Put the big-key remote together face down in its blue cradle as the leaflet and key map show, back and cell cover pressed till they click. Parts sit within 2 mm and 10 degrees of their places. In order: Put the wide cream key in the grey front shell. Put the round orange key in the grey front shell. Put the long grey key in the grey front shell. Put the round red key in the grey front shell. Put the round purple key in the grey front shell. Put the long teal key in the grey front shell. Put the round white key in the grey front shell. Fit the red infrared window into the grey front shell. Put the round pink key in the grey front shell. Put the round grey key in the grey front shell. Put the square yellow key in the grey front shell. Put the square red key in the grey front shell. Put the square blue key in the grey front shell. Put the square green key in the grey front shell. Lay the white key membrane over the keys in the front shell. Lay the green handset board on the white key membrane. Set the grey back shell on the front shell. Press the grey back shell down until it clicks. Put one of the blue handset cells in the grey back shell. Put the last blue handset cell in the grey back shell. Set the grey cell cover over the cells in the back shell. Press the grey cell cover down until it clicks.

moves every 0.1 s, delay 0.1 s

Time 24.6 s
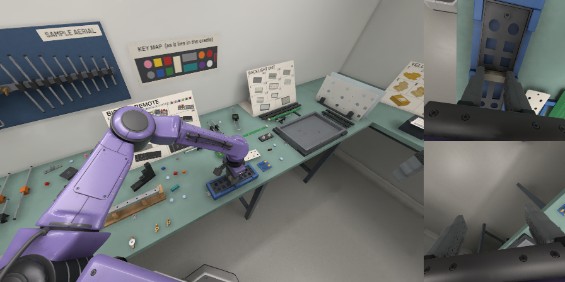C546 R638590300500600500403500525094e634554219 L526658343500600500454500589033e456562321 E514546

hold
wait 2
L500500500500500500510
L500500500500500500504
hold
hold
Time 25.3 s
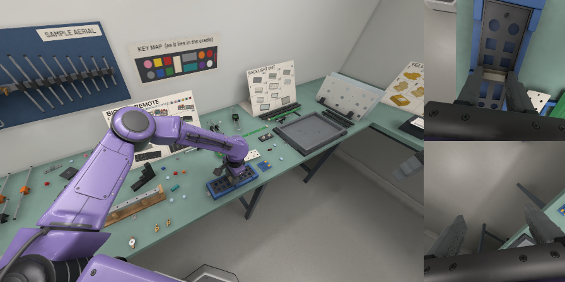C546 R638590300500600500403500525094e633554219 L526658343500600500454500589037e456562321 E514546

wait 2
L500494500
L500487500
L500478500
L497473500e490486498
L484476504e480487499
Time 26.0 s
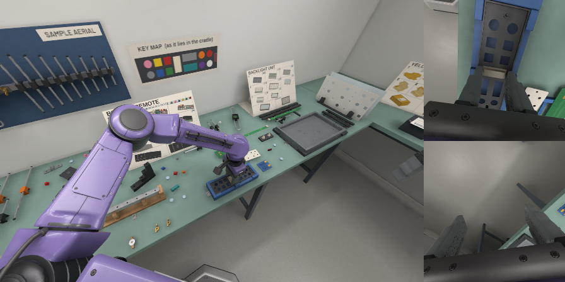C546 R638590300500600500403500525094e633554219 L526655343500600500454500589037e455560320 E514546

L468482509500500500485e468490500
L451487515e456491499
L440489518e450492497
L434491519e445494494
L433495519e446497491
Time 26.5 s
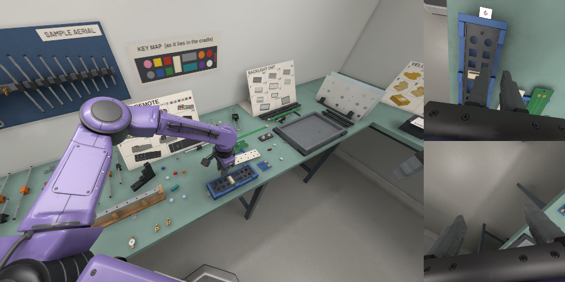C546 R638590300499600500403500525094e633554219 L512647347500600500454500589022e441555320 E514546

L433503518e449503490
L435510518e453508489
L439514517e459511489
L445515516e465511489
L455512513e474509491
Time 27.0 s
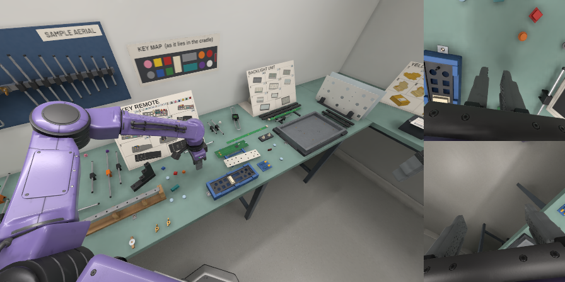C546 R638590300499600500403500525094e633554219 L488647354501600500454500589022e420557316 E514546

L467509510e481507493
L481505505
L491503502
hold
hold
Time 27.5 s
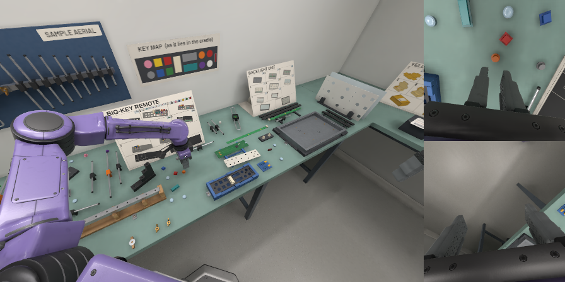C546 R638590300500600500403500525094e634554219 L472652359500600500454500589022e412559313 E514546

hold
L496508498
L493517496
L492527495
L493529496
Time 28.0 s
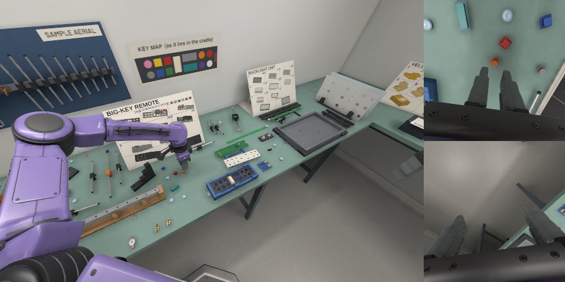C546 R638590300500600500403500525094e633554219 L471654358500600500454500589022e411560313 E514546

L496525497
L498517499
hold
L500503500
hold
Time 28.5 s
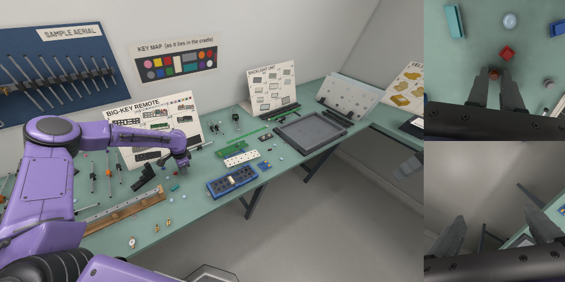C546 R638590300500600500403500525094e633554219 L469663357500600500454500589022e412564314 E514546

hold
L500500500500500500487
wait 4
L500500500500500500497
L500500500500500500505
hold
hold
hold
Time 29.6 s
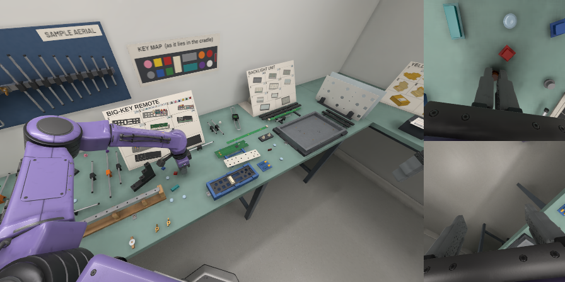C546 R638590300500600500403500525094e633554219 L469663357500600500454500589010e412564314 E514546

hold
L500491500e497498498
L500482500e494495496
L500469500e491489493
L502462499e493485493
L516465498499503500500e503485498
L533472498499508500500e520487507
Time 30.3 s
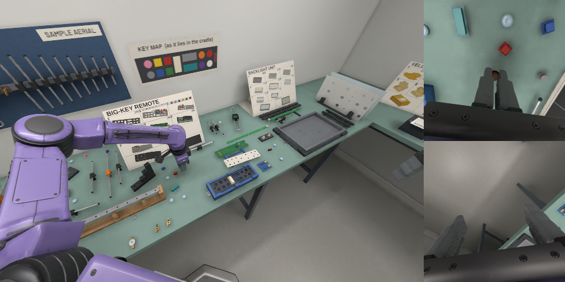C546 R638590300500600500403500525094e634554219 L469657357500600500454500589010e410561312 E514546

L552478498499514501500e535490514
L564478498500519501500e544493517
L571477497500523500500
L572479496500525500500
L573489496500527499500
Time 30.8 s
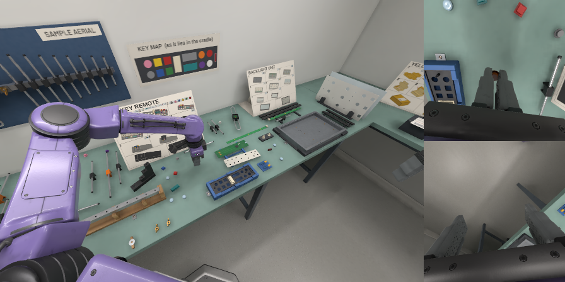C546 R638590300500600500403500525094e633554219 L489644356499600499472500596010e423556317 E514546

L573501496500528499500e559514512
L573514497500528499500e561523509
L572521497501526499500e562528505
L566524498501522499500e561528500
L559522497501517499500e556528496
